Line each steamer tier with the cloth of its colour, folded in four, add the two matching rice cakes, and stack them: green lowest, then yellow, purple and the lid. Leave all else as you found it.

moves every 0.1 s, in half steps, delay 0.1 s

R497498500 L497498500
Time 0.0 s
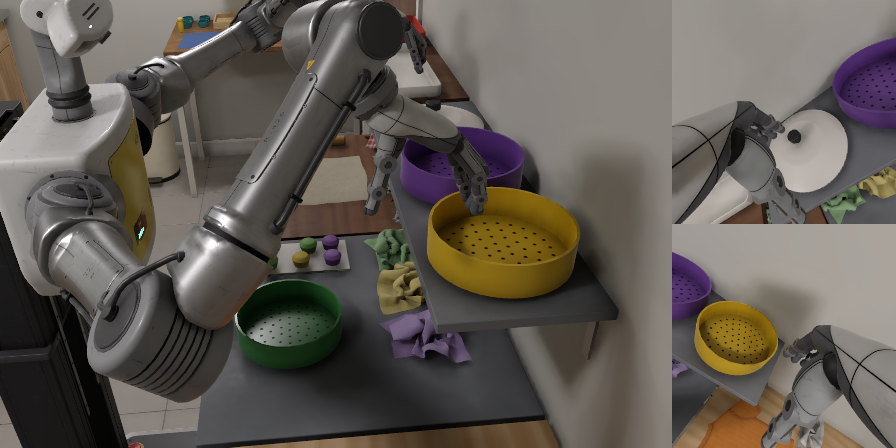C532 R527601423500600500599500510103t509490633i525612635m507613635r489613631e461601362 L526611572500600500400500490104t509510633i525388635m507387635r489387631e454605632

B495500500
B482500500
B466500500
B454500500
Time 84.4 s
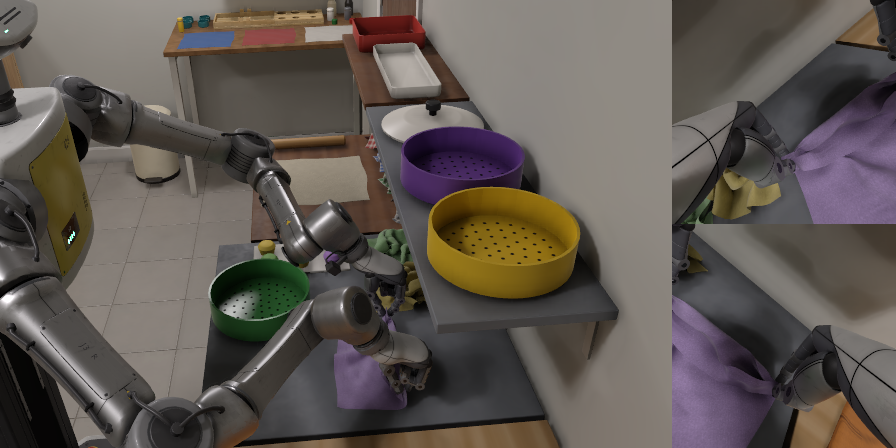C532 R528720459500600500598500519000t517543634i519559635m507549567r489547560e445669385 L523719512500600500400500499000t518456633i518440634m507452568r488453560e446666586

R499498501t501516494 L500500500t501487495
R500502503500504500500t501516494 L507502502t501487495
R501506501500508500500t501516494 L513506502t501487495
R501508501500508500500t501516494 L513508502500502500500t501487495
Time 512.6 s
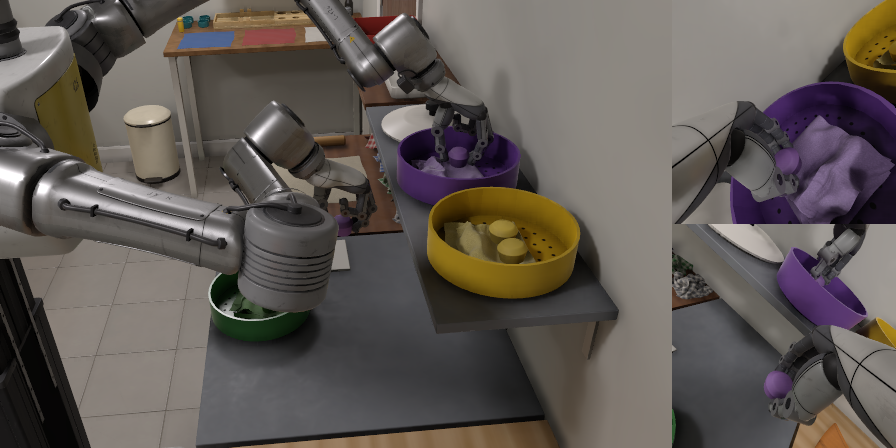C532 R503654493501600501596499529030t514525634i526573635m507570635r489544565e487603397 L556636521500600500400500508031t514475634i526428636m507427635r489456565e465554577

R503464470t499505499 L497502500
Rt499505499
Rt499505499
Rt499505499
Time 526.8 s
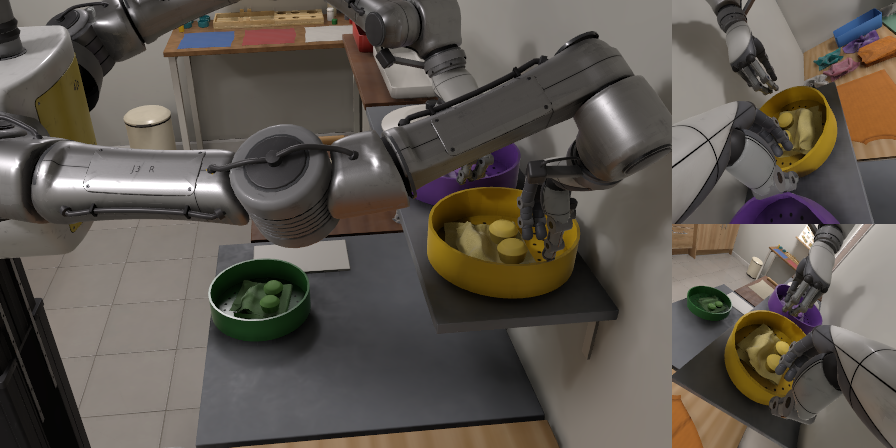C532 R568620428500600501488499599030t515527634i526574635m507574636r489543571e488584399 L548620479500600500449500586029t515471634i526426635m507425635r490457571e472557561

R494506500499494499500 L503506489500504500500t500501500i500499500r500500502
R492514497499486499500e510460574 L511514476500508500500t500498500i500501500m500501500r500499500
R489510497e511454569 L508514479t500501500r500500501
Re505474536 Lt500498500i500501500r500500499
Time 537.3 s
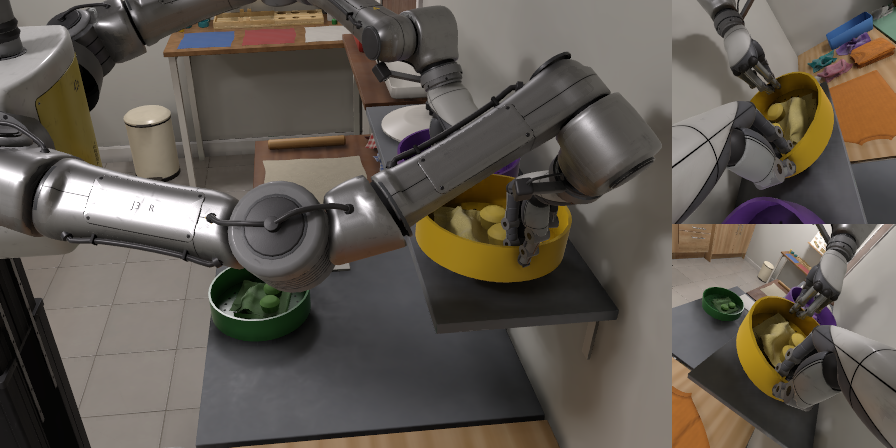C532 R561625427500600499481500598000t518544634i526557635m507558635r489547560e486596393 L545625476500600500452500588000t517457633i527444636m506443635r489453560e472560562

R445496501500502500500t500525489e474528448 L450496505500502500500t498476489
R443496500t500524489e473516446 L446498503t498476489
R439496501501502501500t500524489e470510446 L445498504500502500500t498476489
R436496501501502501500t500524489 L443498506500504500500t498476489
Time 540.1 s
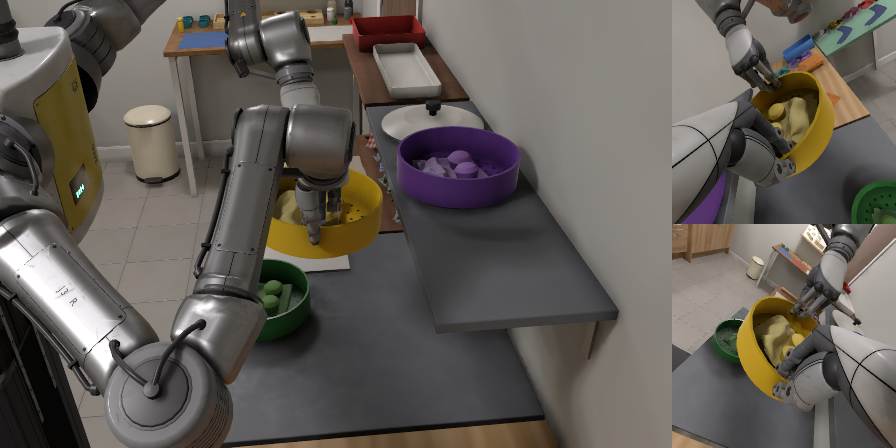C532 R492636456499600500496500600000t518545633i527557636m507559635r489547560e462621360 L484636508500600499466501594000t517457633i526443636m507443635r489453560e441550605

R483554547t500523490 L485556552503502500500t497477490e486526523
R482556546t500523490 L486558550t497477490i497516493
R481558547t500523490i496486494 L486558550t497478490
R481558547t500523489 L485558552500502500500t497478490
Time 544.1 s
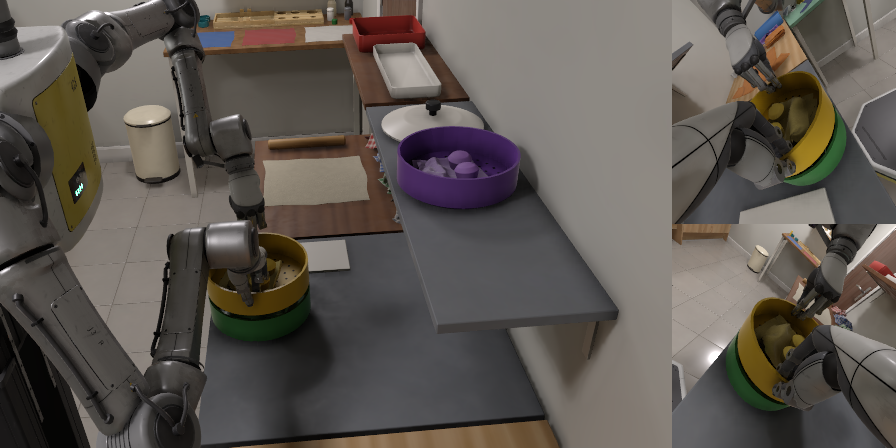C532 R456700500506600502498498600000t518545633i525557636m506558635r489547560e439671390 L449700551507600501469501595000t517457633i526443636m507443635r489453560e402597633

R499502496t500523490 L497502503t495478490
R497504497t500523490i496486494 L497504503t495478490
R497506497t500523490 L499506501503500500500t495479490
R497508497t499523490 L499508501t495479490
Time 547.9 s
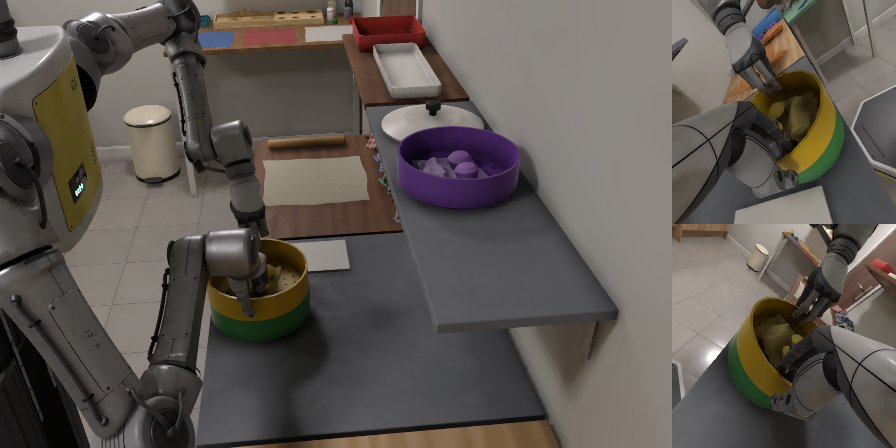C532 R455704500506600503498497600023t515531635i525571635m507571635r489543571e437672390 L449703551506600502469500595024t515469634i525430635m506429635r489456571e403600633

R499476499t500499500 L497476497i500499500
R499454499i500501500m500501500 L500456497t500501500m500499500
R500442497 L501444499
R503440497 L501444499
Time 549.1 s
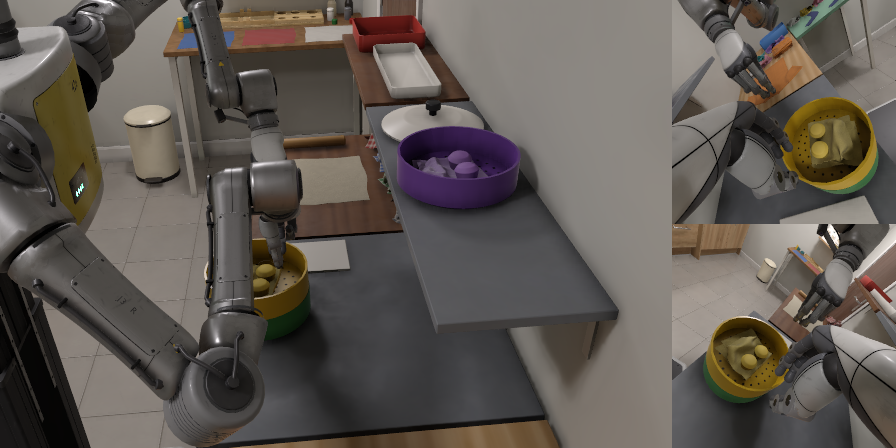C532 R473672497502600501487499599026t515529635i525572635m507572635r489543571e462653392 L464672549503600501473500596027t515471634i525428635m506428635r489456571e413570628

R570430488499490501500 L563430483
R564432488497490503500 L556430482498504504500
R556428487 L550428484
R549428485 L545426484
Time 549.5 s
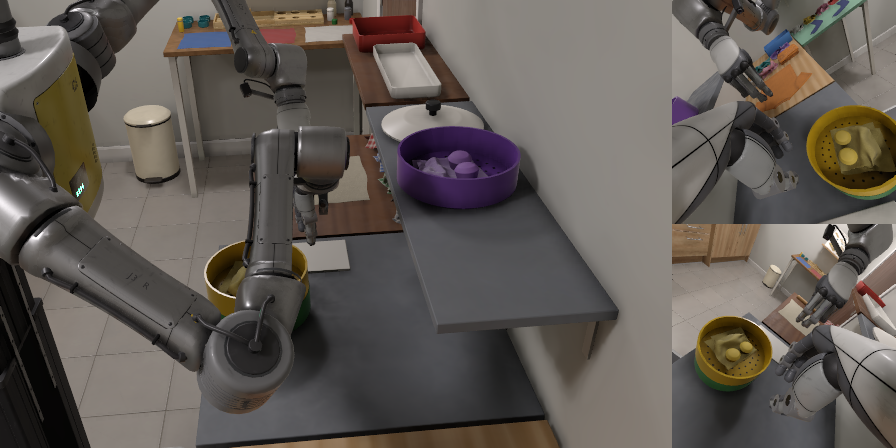C532 R488658495500600499481501598027t515529635i525572635m507573635r489543571e472639392 L478658546501600499476501597027t515471634i525428635m506428635r489456571e420560623

R543424485 L540424485e515476484
R540422485 L538422485e516476482
R540422485 L539420484e516478482
R542424487 L540422485e521482481
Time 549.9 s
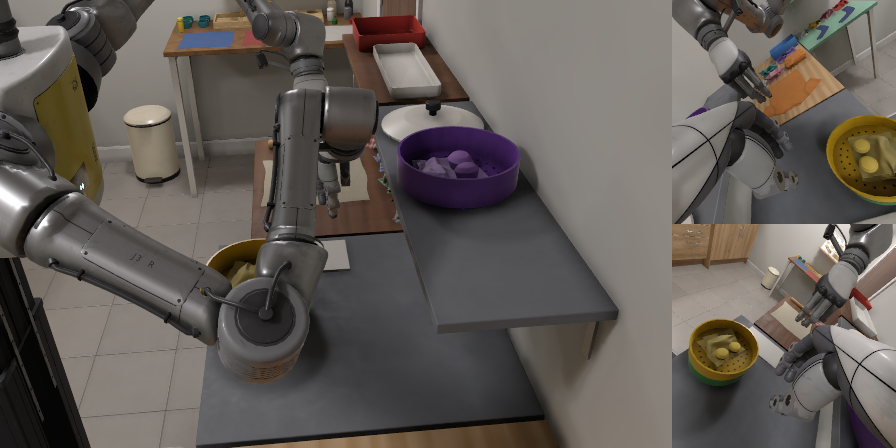C532 R498642492500600499481501598027t515529635i525573635m507573635r489543571e479627393 L487642543500600500476501597027t515471634i525428635m506428635r489456571e422555620

R542428487 L543428485e524480479
R545436487 L545436487
R547446487 L547446487
R550456487 L552456486
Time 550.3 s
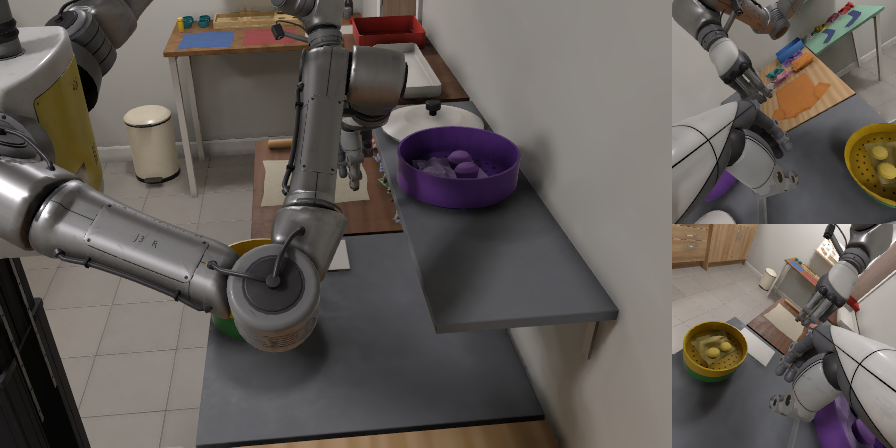C532 R507628490500600499481501598027t515529635i525573635m507573635r489543571e483617394 L496627540500600500476501597027t515471634i525428635m506428635r489456571e425551616

R559466487 L560466489
R569472489 L569474489
R578478491 L578478488e562504458
R582482493501500499500 L583482490e566508454
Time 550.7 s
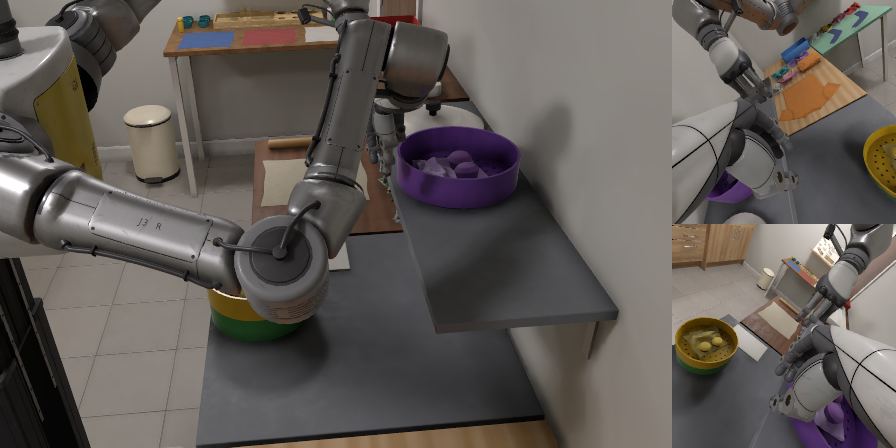C532 R521621488499600499481500598027t515529635i525573635m507573635r489543571e486609398 L510621538500600499476501597027t515471634i525428635m506428635r489456571e434551611

R581486494 L580486493e562514455
R575490497 L574490495e560522456
R565496500 L567492499e556524458
R558498502 L559496503e550524460
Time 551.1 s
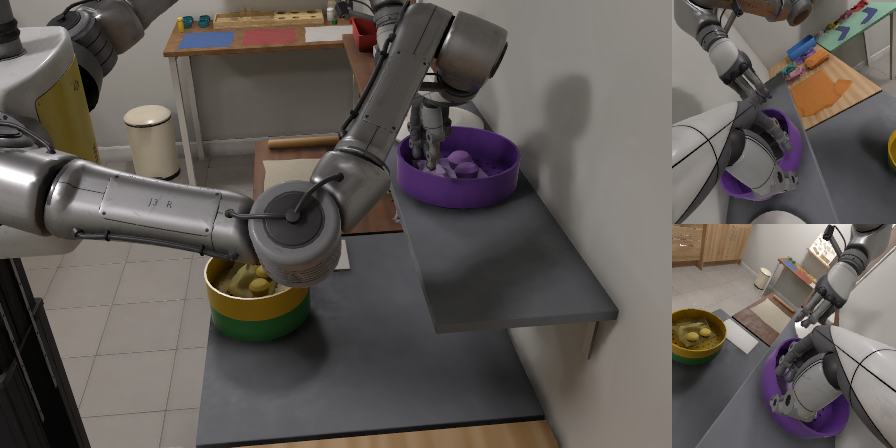C532 R538618487499600500481500598027t515529635i525573635m507573635r489543571e489602406 L527618537500600499477500597027t515471634i525428635m506428635r489456571e446553602

R555502504 L554502503e547524460
R552504504 L551504503
R549506504 L550506501
R545510502 L547510501
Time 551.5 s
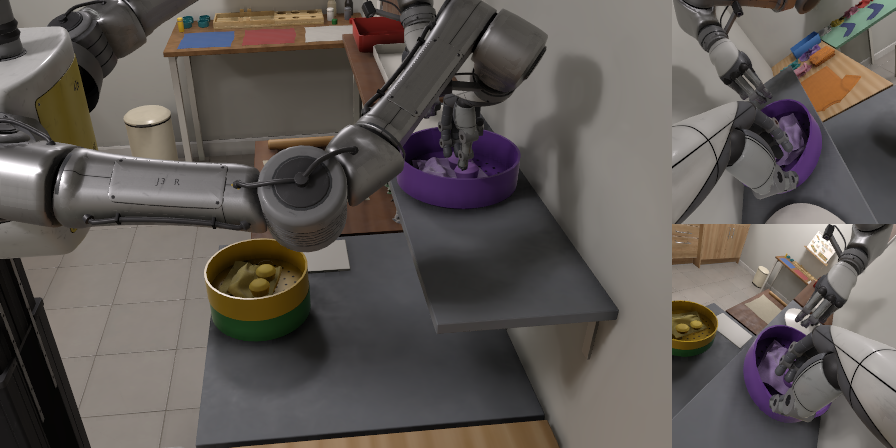C532 R551619488499600500480500598027t515529635i525573635m507573635r489543571e491597415 L539619538500600499476501597027t515471634i525428635m506428635r489456571e454557595

R540514502 L542514502
R534516502 L534514502
R517510501 L518508500
R501502499
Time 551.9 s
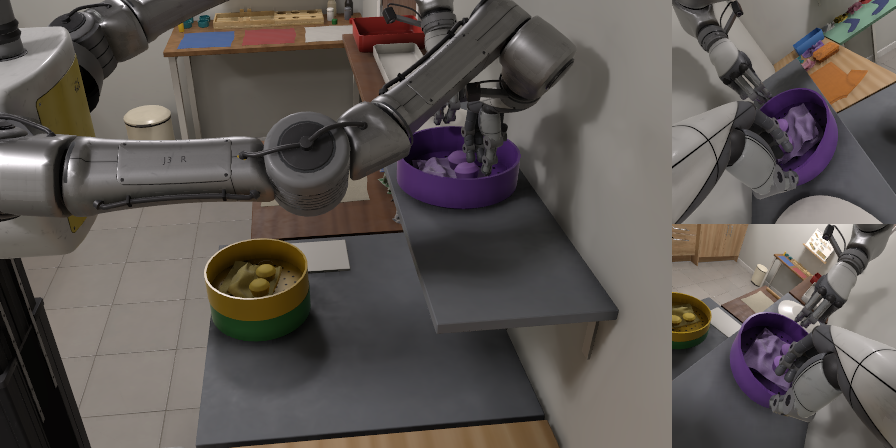C532 R560622489499600500481500598027t515529635i525573635m507573635r489543571e491591427 L548622539500600499476501597027t515471634i525428635m506428635r489456571e461563589

hold
L494496497
hold
hold
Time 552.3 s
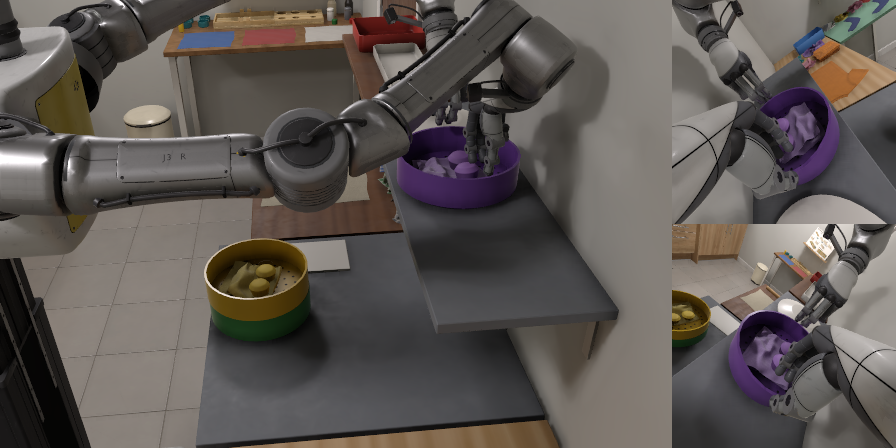C532 R560622489500600500481500598027t515529635i525573635m507573635r489543571e491590428 L548622539500600500476500597027t515471634i525428635m506428635r489456571e462563588

R494500500
hold
R492498497
hold
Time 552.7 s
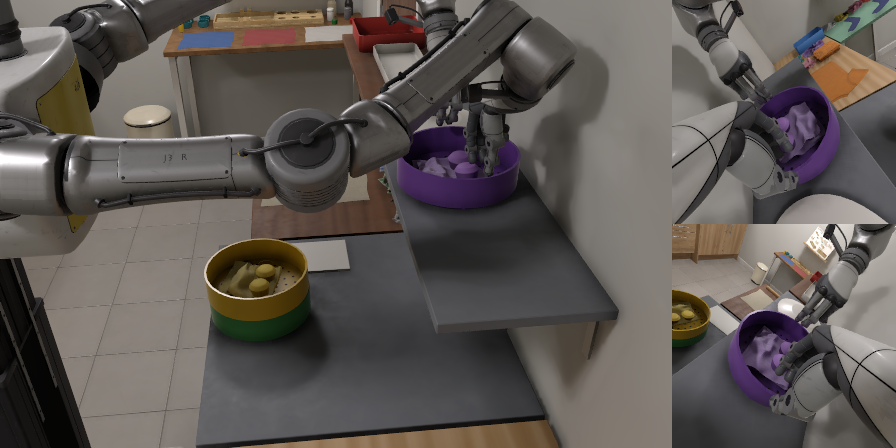C532 R560623489500600500481500598027t515529635i525573635m507573635r489543571e491590428 L549622539500600500476500597027t515471634i525428635m506428635r489456571e462563588

hold
hold
R492508497 L496508498
R490516495i500499500m500499500 L494518500e512508489
R492522494 L494522500501500501500e512514489
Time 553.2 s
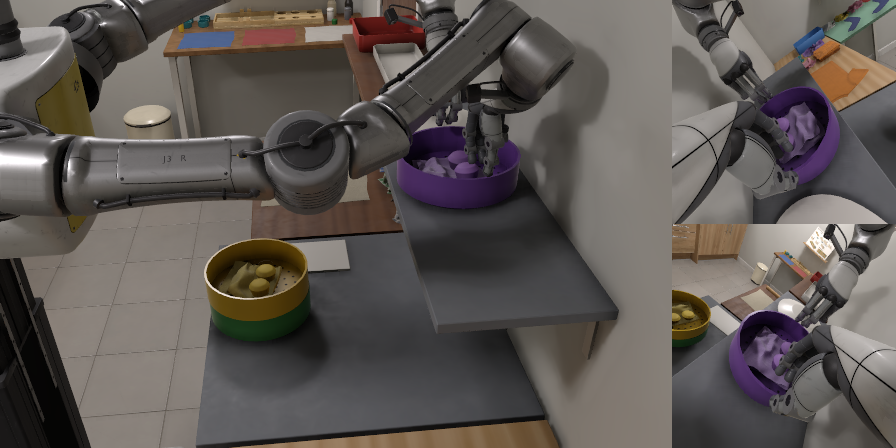C532 R559623489500600500481500598027t515529635i525573635m507573635r489543571e491591427 L549623539500600500476501597027t515471634i525428635m506428635r489456571e462563588

R493522495500502500500t500501500m500498500 L496520498t500499500m500501500e512516489
R493522495i500499500 L496522498t500497500
R494520497t500502500m500498500 L496522498t501491498i500503499m500503499r500500499
R496522498t500503499 L494522497t500498500i500502500m500502500r500500501
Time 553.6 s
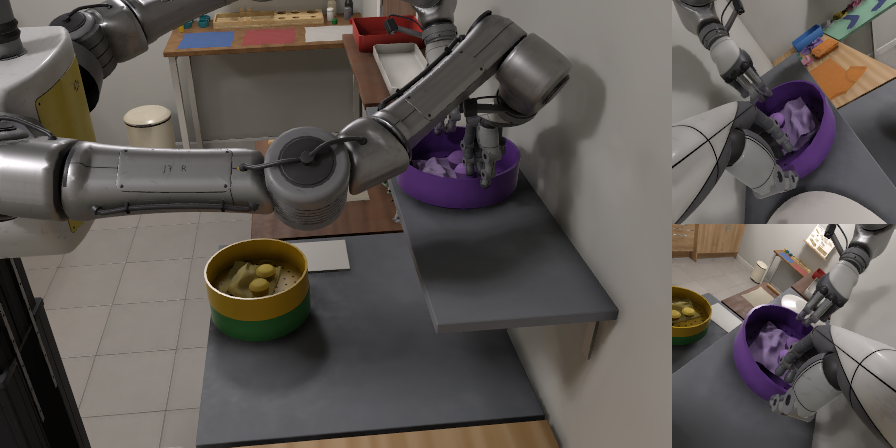C532 R559628488500600500482500598025t515530635i525571635m507571635r489543571e491595425 L548628539500600500476500597025t515470634i525428635m506429635r489456571e462565588

R496522498t501508498i500497499m500497499r500500499 L496520498t500497499i500501500r500500501
R494512497t500501500i500499500m501500500r500500501 L497512497t500490497i500504499m500505498r500500498
Rm500501500 Lt500502501i500500501m500500501r501500500
Rt499496501r500500501 Lt500499500i500501500m500501500r500500499
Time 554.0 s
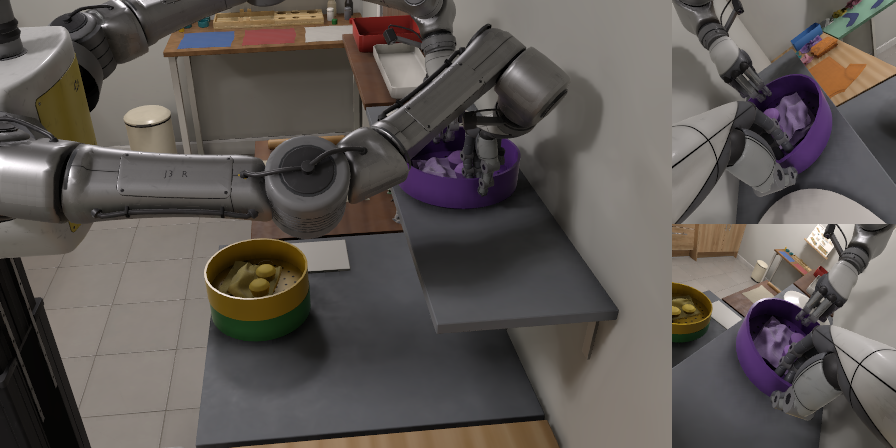C532 R559632488500600500482500598017t516535633i525569635m507569635r489543571e491598424 L548632539499600500476500597017t516464633i525430635m506431634r489456571e463567588

Lt499508502i500499501m500497501r500500502
hold
Lr500500501
hold
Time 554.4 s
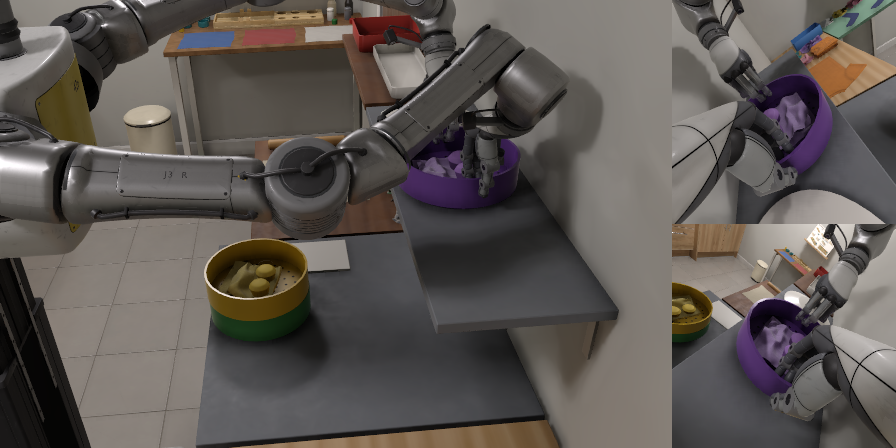C532 R559632488500600500482500598022t515532634i525570635m507570635r489543572e491598424 L548632539500600500476500597020t516467634i525431635m506431635r489457571e463567588

hold
R496496498 L496498498
hold
hold
hold
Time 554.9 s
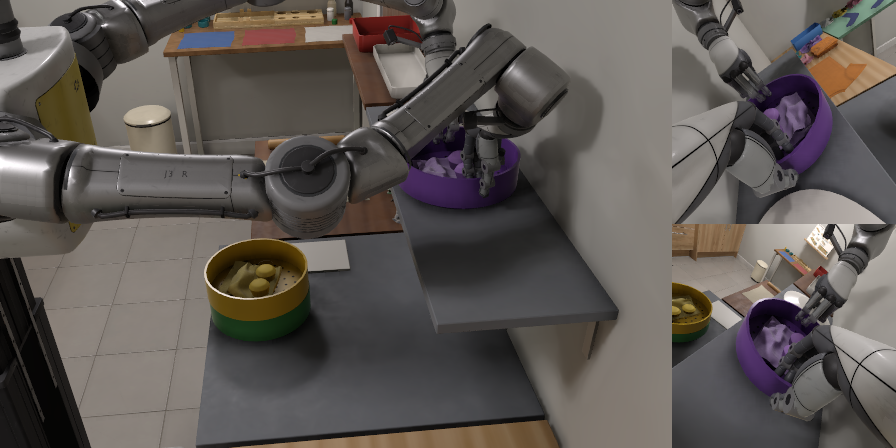C532 R559632488500600500482500598022t515531634i525570635m507570635r489543572e491598425 L548632539500600500476500597022t515469634i525431635m506430635r489456572e463567589

Rt501504500i500497500m500497500 Lt501496500i500503500m500502500
Rt501506500i500496500m500495500 Lt501495500i500505500m500504500
Ri500496500m500495500 Lt501495500
Rt501505500i500495500m500495500 Lt501496500i500505500m500504500
Rt501504500i500496500m500495500 Lt501496500i500505500m500504500
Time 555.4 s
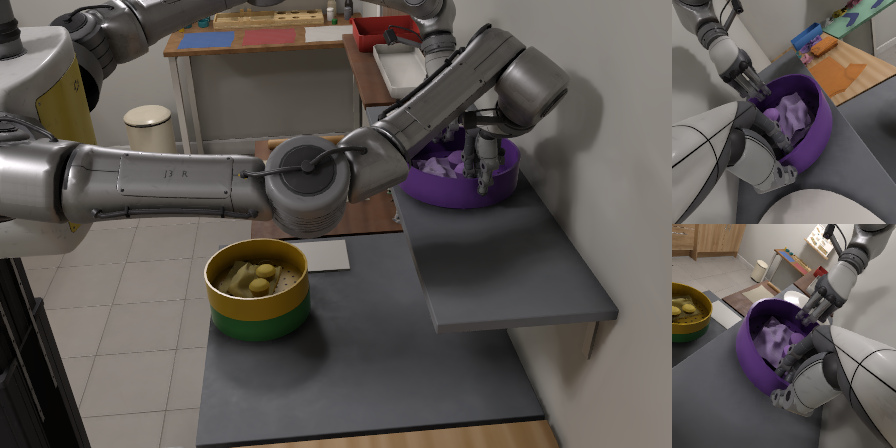C532 R559632488500600500482500598013t516537634i525566635m507565635r489543572e491598425 L548632539500600500476500597013t516464634i525435635m506434635r489456572e463567589

Rt501504500i500495500m500495500 Lt501496500i500505500m500504500
Rt501504500i500495500m500495500 Lt501496500i500505500m500504500
Rt501504500i500495500m500495500 Lt501496500i500505500m500504500
Rt501504500i500495500m500499500 Lt500501500i500505500m500504500
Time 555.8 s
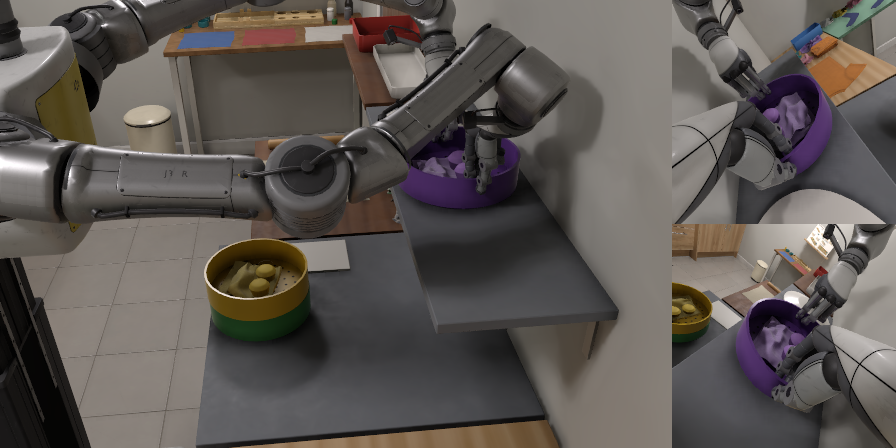C532 R559632488500600500482500598002t517542634i526560635m507560636r489543572e491598425 L548632539500600500476500597004t517460634i525441636m506439635r489456572e463567589

Rt500501500i500499500m500499499 Lm500504501
Rt501511496i499496498m500494497r500500498 Li500501500m500504501
Rt502521491i498491496m499489494r500500497 Lt501494498i499504498m500501499
Rt503527487i497487494m499485492r500500497 Lt502483494i498509496m500505496r500500497
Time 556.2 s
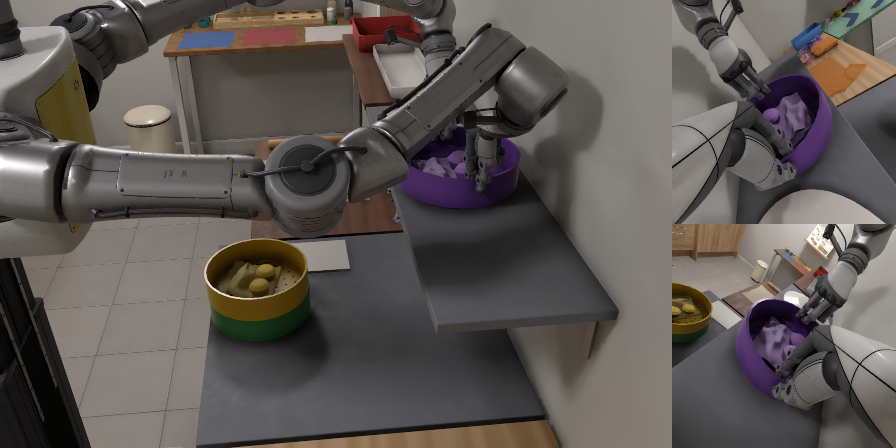C532 R559632488500600500482500598000t517544634i526558635m507559636r489544571e491598425 L548632539500600500476500597001t517461634i526443636m506443636r489456572e463567588

Rt503525488r500500497 Lt503473489i496513494m499509493
Rt503525488i497487494r500500497 Lt503472488i496515494m499510494r500500497
Rt503525488r500500497 Lt503474489r500500497
Rt503526488i497488495r500500497 Lt502474489i497515493r500500497
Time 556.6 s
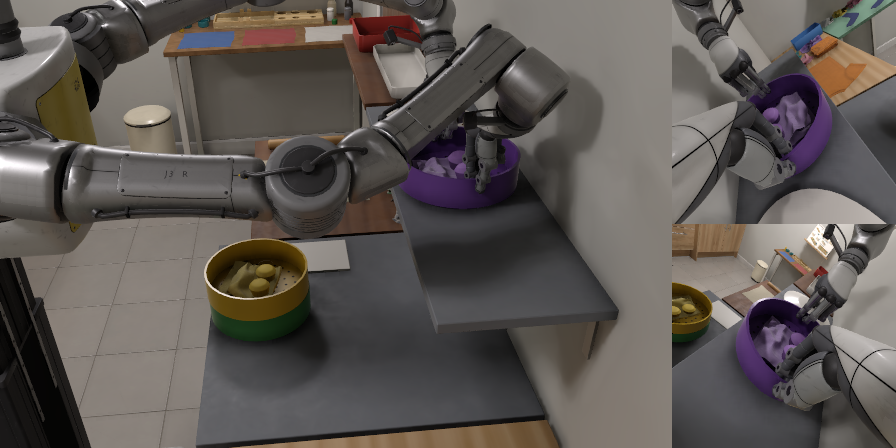C532 R559632488500600500481500598000t518544634i526557635m509558635r489544567e491598425 L548633539500600500476500597000t517458634i525444636m506444634r489456568e462567589

Rt503526488r500501497 Lt502474489r500500497
Rt503526488m496486493r500501497 Lt502474488m500509495r500500497
Rt503526488r500501497 Lt502474488r500499497
Rt503526488 Lt502474488r500499497
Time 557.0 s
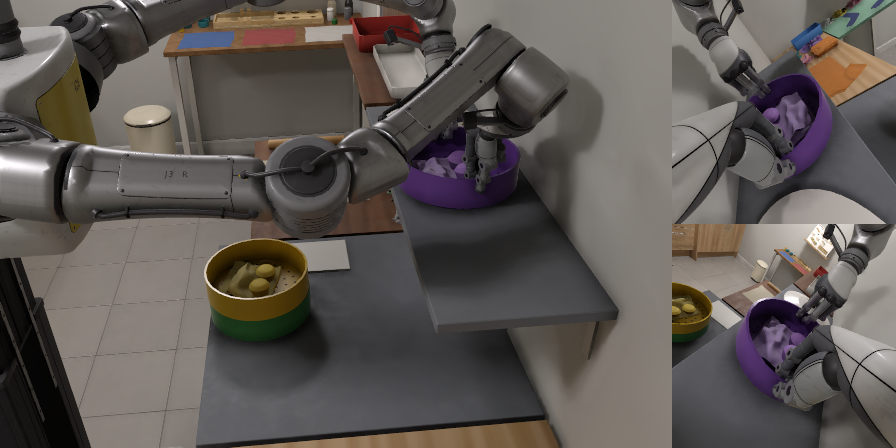C532 R559632488500600500481500598000t518544634i526557635m508558635r489544563e491598424 L548633539500600500476500597000t517458634i526445635m506444634r489456564e462567589

Rt503526488r500501498 Lt502474488r500499497
Rt503526488 Lt502475488r500499498
Rt503526488r500502499 L494494497t502475488
Rt503526488 Lt502475489r500498499
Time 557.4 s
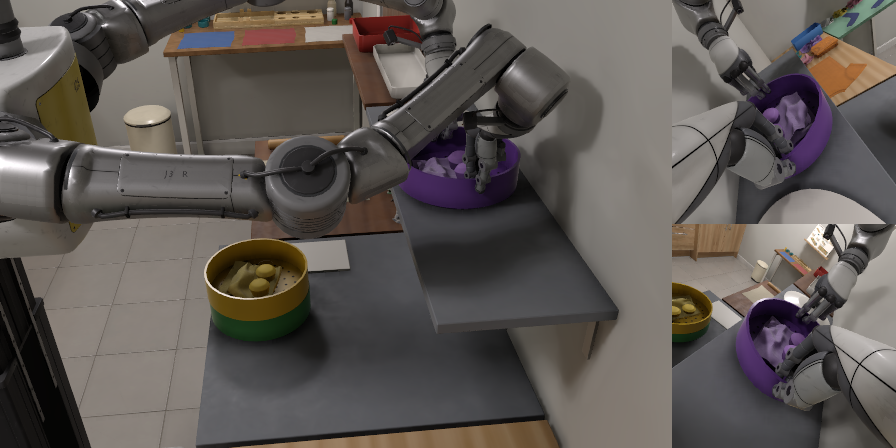C532 R559632488500600500481500598000t518544634i526557635m507558635r489546561e491598425 L548633539500600500476500597000t517458633i526444635m506444634r489455561e462567589

Rt503526488 Lt502474489m500508495
Rt503526488 Lt502474489
Rt503526488 Lt502474489i495515493m500508496
Rt503526488i497489495 Lt502474489
R493490498t503526488 L496490498t502474489
R493482498t503526488 L494482497t501474489
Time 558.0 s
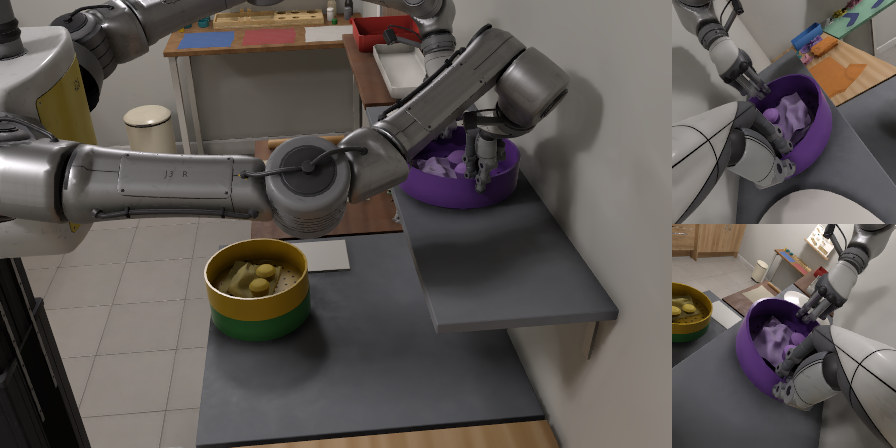C532 R559632488500600500481500598000t518544634i526557635m507558635r489547560e491598425 L548632539500600500476500597000t517458634i526444635m506444634r489453560e462567589

R493478498t503526488 L494478497t501475488
R492480497t503526488 L492478497t501474488
R490482498t503526488 L492480497t501474488
R490484498t503526488 L492482497t501475489
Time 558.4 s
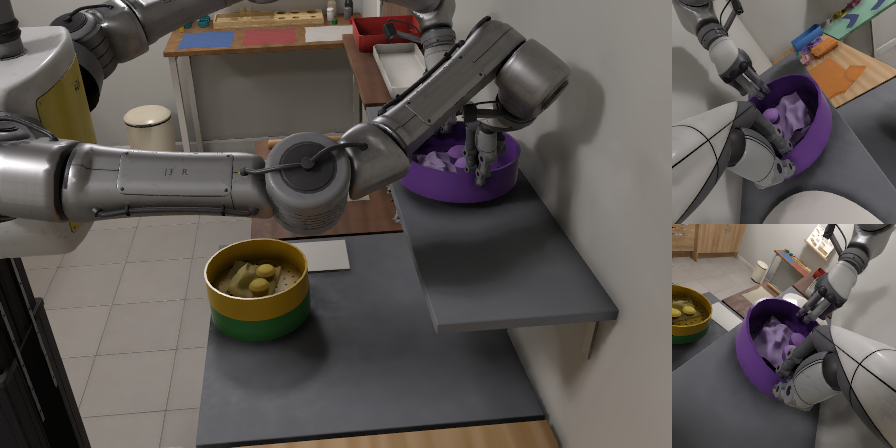C532 R559629488500600500481500598000t518544634i525557635m507558635r489547560e491596424 L548629539500600500476500597000t517457634i525444635m506444634r489453560e462565589

R489486497t503526488 L492486497t501475489
R489488497t503526488 L492488497t501475489
R483492496t502526488 L486492496t501474489e503496494
R478492496t502526488 L478492496t501474489e497490500
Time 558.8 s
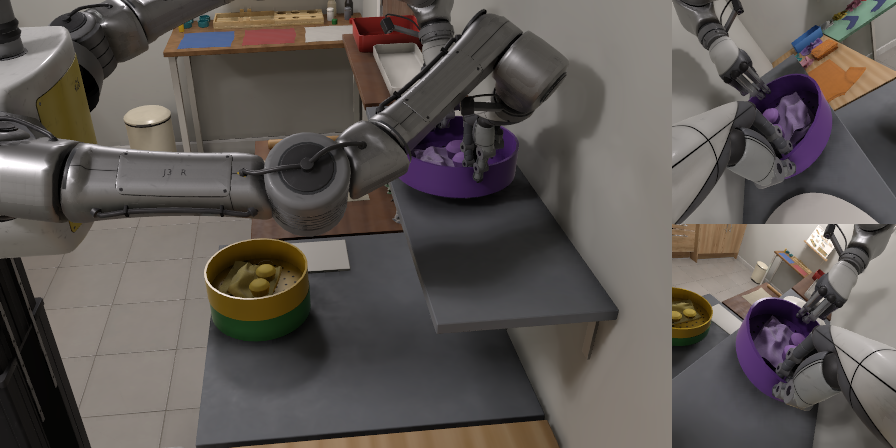C532 R558627488500600500481500598000t518544634i525557635m507558635r489547560e491596423 L547627539500600500476500597000t517457634i525444635m506444634r489453560e461564590

R466494495t502526488 L468492494t501475489
R458494495t502526488 L458492495t500474488
R451494496t502526488 L451492496t500474488
R444494497t502526488 L444494497t500474488
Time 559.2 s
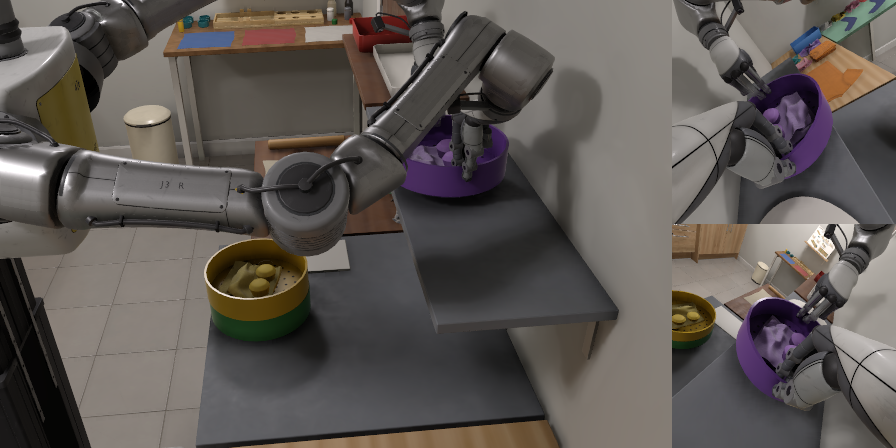C532 R552626487500600499481501598000t518544634i525557635m507558635r489547560e490600416 L541626538500600500476500597000t517457634i525444635m506444634r489453560e457561594

R439494496t502526488 L439496496t500474489
R437494495t502526488 L437496495t500475489e470482524
R434494495t502526488e491520463 L435494494t500475489e469480523
R434496495t502526488e490518466 L434494495t500475489e468484524
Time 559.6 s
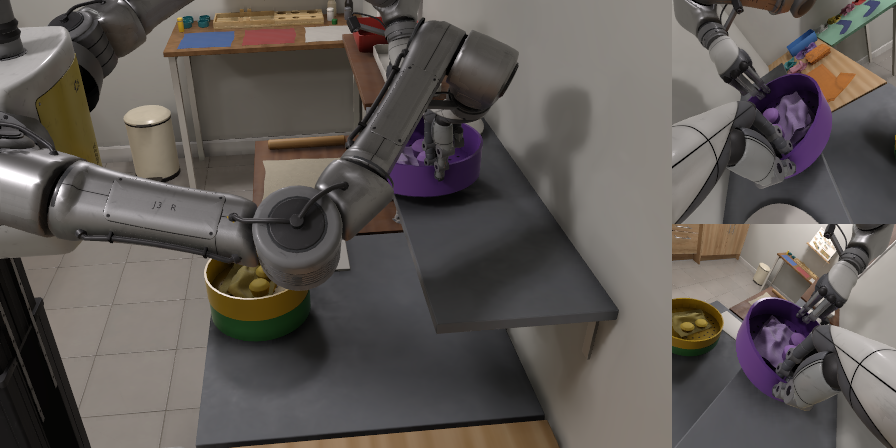C532 R540625487500600499481501598000t518544634i525557635m507558635r489547560e489606407 L529626538500600500476500597000t517457634i525444635m506444634r489453560e449557601

R437496495t502526488e490518471 L437494495t500475489m500508496e469488523
R438496497501500501500t502526488e490518474 L438496497t500474488e471490521
R441496497t502526488 L441496497t500475489e472492520
R441498497t502526488 L439498498t499475489e472494520
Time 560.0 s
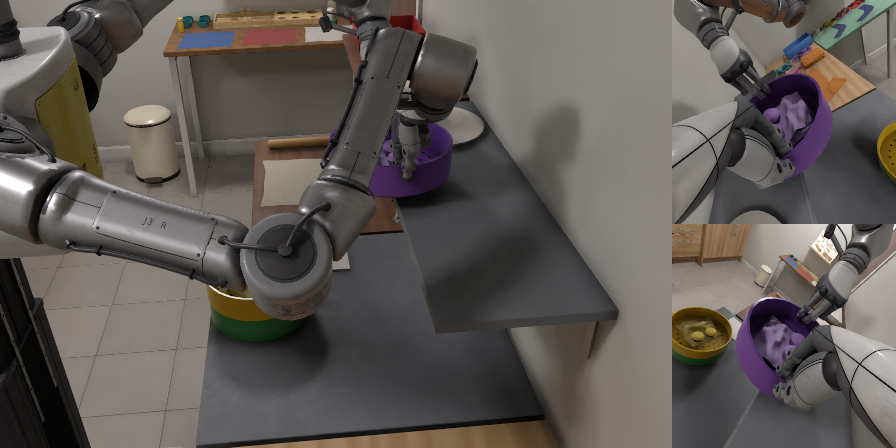C532 R527625487500600500481500598000t518544634i525557635m507558635r489547560e486610400 L516625538500600500476500597000t517457634i525444635m507444634r489453560e441552607

R436498498t502526488 L436500498500502500500t499475489e469492520
R434500498t502526488 L435500500t499475489e466492520
R434500498t502526488 L434498498t499475488e466494520
R433502501500502500500t501526488 L435500500t499475489e468496518
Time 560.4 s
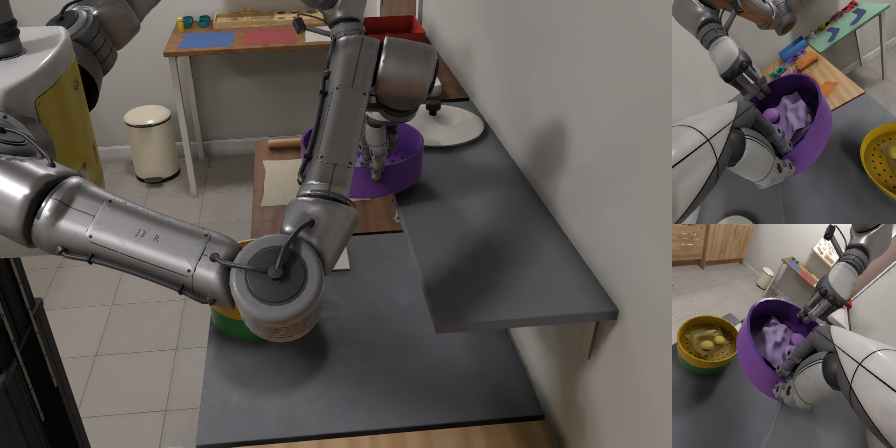C532 R514625486500600500481500598000t518544634i525557635m507558635r489547560e484614394 L504625538501600500477500597000t517457634i525444635m507444634r489453560e432550612

R438502503t501526488 L439502501500502503500t499475489e469498517
R442504501t501526488 L443504503t499475489e472500514
R452504503500502503500t501526488 L453504505t499475488
R460506504t501526488 L462504505500502500500t499475489
